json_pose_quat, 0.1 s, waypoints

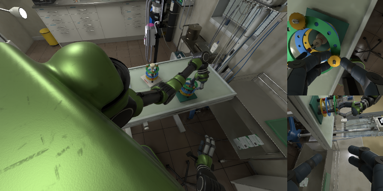R 408 -72 197, 90 40 -17, 16 7 99, 49, tips 0 -34 145, 12 33 146, -12 33 146. L 701 205 169, 0 0 -100, -15 -99 0, 16, tips 0 17 146, 12 -16 147, -12 -15 147. Base. Head 52 57. Camera 77 55 812, 34 43 -84, 79 -62 0
{"right": {"position": [0.408, -0.072, 0.197], "rotation": [0.349, 0.417, 0.641, 0.542], "gripper": 0.049, "thumb": [0.000, -0.034, 0.145], "index": [0.012, 0.033, 0.146], "middle": [-0.012, 0.033, 0.146]}, "left": {"position": [0.701, 0.205, 0.169], "rotation": [0.000, 0.997, -0.073, -0.001], "gripper": 0.016, "thumb": [0.000, 0.017, 0.146], "index": [0.012, -0.016, 0.147], "middle": [-0.012, -0.015, 0.147]}, "base": [0.000, 0.000, 0.000], "head": [0.907, 0.987]}

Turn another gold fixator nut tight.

{"right": {"rotation": [0.352, 0.421, 0.641, 0.537], "index": [0.012, 0.032, 0.147], "middle": [-0.012, 0.032, 0.147]}, "left": {"position": [0.701, 0.206, 0.168], "rotation": [0.000, 0.999, 0.034, -0.001], "gripper": 0.027, "thumb": [0.000, 0.024, 0.146], "index": [0.012, -0.023, 0.147], "middle": [-0.012, -0.023, 0.147]}, "head": [0.889, 0.990]}
